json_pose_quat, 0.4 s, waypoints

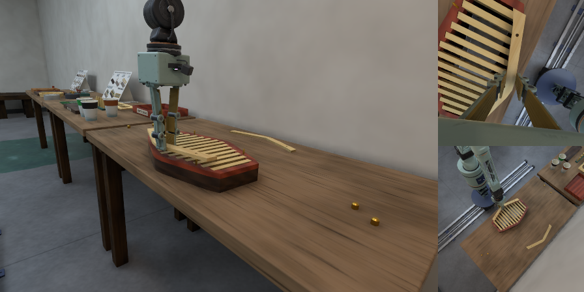R 633 -108 105, 0 0 -100, -97 -24 0, 27. Camera 273 -741 307, 64 71 -29, 75 -66 4
{"arm": {"position": [0.633, -0.108, 0.105], "rotation": [0.000, 0.786, -0.618, -0.001], "gripper": 0.027}}

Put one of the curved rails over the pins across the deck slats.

{"arm": {"position": [0.633, -0.108, 0.090], "gripper": 0.000}}
